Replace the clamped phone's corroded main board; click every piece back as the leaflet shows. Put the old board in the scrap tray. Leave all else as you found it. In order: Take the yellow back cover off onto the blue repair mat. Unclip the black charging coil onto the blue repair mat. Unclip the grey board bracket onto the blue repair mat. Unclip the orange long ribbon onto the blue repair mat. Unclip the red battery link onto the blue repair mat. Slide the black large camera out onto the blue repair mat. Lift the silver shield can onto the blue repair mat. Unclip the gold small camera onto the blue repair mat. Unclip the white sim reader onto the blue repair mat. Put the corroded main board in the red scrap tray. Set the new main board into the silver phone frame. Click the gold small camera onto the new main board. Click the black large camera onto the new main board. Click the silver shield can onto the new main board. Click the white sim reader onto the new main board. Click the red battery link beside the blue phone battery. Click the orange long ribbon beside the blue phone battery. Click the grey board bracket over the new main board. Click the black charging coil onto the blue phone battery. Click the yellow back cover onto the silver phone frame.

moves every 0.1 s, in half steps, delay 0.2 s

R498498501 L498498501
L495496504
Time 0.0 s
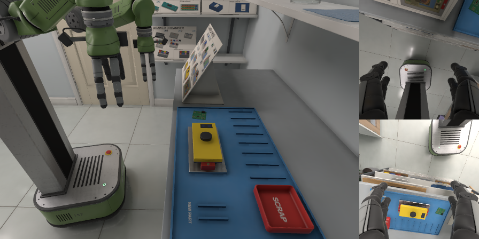C537 R453555363500600500481500598126t518426647i518574647m482574647r482426647e386520390 L462580451500600500519500402126t518574647i518426647m482426647r482574647e392533478

L490494511
L481490522
L473484532
L464478543
L458474552
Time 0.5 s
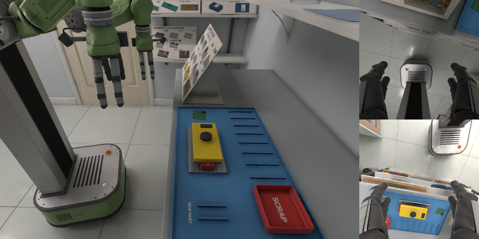C537 R453555362500600500481500598126t518426647i518574647m482574647r482426647e387520390 L461579453500600500519500402126t518574647i518426647m482426647r482574647e390533479

L454470558
L449468563
L448468563
L448468565
L449468563
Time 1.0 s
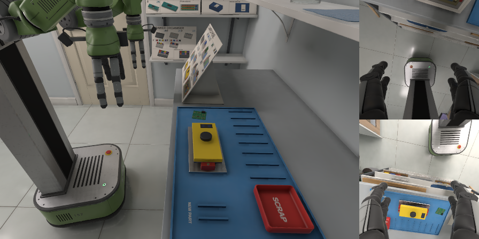C537 R453555363500600500481500598126t518426647i518574647m482574647r482426647e387519390 L451572466501600500519499402126t518574647i518426647m482426647r482574647e379532486

L450470560
L457474555
L462478548
L472482535
L478488525
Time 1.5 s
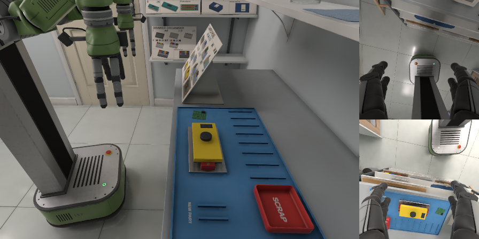C537 R453555363500600500481500598126t518426647i518574647m482574647r482426647e387519390 L438564482501600500519499402126t518574647i518426647m482426647r482574647e366528490

L489492514
Le487474501
Le491478500
hold
L496500502
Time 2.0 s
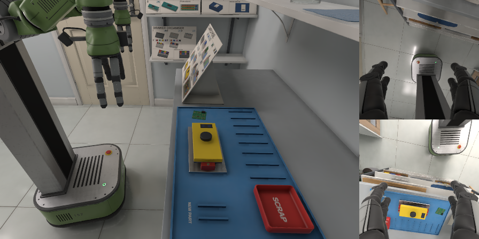C537 R453555363500600500481500598126t518426647i518574647m482574647r482426647e387520390 L434562486500600500519500402126t518574647i518426647m482426647r482574647e362525491

hold
R496498502
hold
R496498502
hold
hold
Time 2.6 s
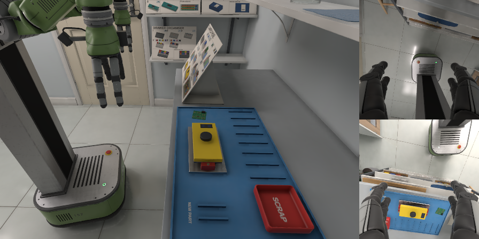C537 R453555363500600500481500598126t518426647i518574647m482574647r482426647e387519390 L434562487500600500519500402126t518574647i518426647m482426647r482574647e361525491

hold
B503497500
B509489500
B518479500
B528468500
B535460500
R509506491 B540454500
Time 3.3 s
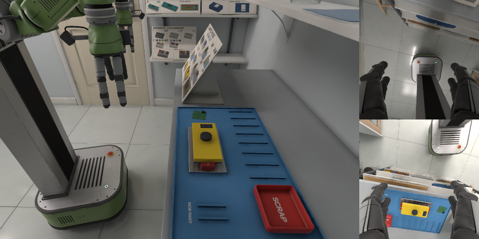C537 R457554359500600499481501598126t518426647i518574647m482574647r482426647e390519387 L438562483501600500519499402126t518574647i518426647m482426647r482574647e365525488

B543451500
B543451501
B540455501
B535460500
B528468500
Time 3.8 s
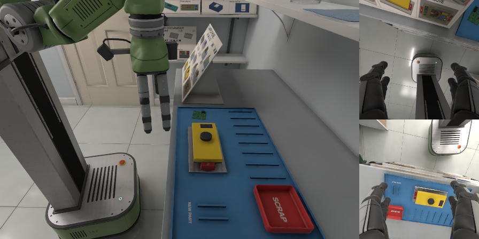C537 R484555338499600500481500598126t518426647i518574647m482574647r482426647e414519369 L465562462500600500519500402126t518574647i518426647m482426647r482574647e389525469

B520477500
B510489500
hold
hold
hold
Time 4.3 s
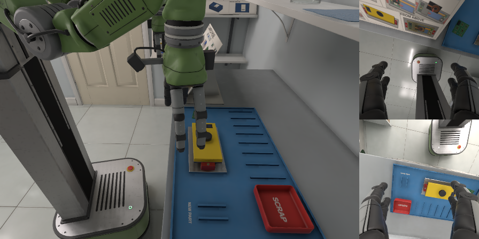C537 R497555328499600500481500598126t518426647i518574647m482574647r482426647e429519357 L478562452499600500519501402126t518574647i518426647m482426647r482574647e404525457

hold
hold
hold
hold
hold
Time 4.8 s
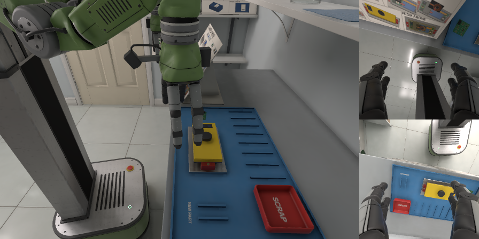C537 R496555329500600500481500598126t518426647i518574647m482574647r482426647e430519357 L477562453500600500519500402126t518574647i518426647m482426647r482574647e405525458

hold
hold
hold
hold
hold
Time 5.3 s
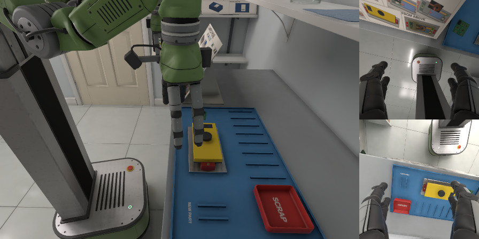C537 R496555329500600500481500598126t518426647i518574647m482574647r482426647e430519357 L477562453500600500519500402126t518574647i518426647m482426647r482574647e405525457

hold
hold
hold
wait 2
R504504509500502500500t500504500i500496500m500496500r500504500
R512510521500504500500t500509500i500491500m500491500r500509500
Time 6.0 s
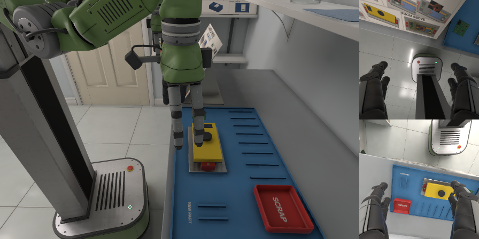C537 R496555329500600500481500598126t518426647i518574647m482574647r482426647e430519357 L477562453500600500519500402126t518574647i518426647m482426647r482574647e405525457

R523518540500508500500t500512500i500488500m500488500r500512500
R532526556500510500500t500510500i500489500m500489500r500511500e511514506
R539534568500512500500t500507500i500489500m500489500r500511500e514512507
R543536575501514497500t500506500i500489500m500489500r500511500e517508508
R547538580501514497500t500505500i500489500m500489500r500511500e524516509 Le500498500
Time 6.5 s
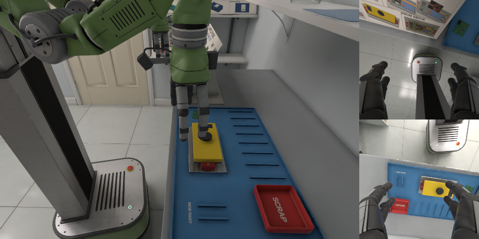C537 R500558336499600500486500599107t518438647i518562647m482562647r482438647e432522357 L477562453500600500519500402126t518574647i518426647m482426647r482574647e405525458

R547536580501516497500t500506500i500489500m500489500r500511500
R542536573501514497500t500507500i500489496m500489496r500511496
R537530562501512497500t500508499i500489491m500489491r500511491
R526522548502508499500t500509500i500488486m500488486r500512486
R517514532502506499500t500509496i500489487m500489487r500511487
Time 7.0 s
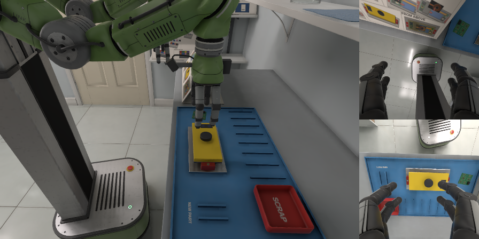C537 R512568355499600499498501600082t518447647i518545646m482545646r482455646e438526360 L477562453500600500519500402126t518574647i518426647m482426647r482574647e405524458

R507506516t500509493i500491492m500491492r500509492
Rt500509489i500497496m500497496r500503496
Rt500512487i500497499m500497499r500503499
Rt500510492
Rt500507501i500489497m500489497r500511497
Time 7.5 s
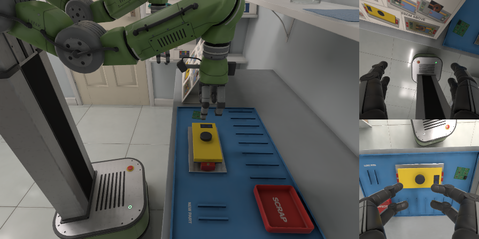C537 R517572363499600500503500600051t518462640i518529631m482529631r482471631e442529361 L477562453500600500519500402126t518574647i518426647m482426647r482574647e404524458

Rt500494505i500499500m500499500r500501500
Rt500497499
R500500500t500501494i500505501m500505501r500495501
Rt500505495
Rt500503498i500495498m500495498r500505498
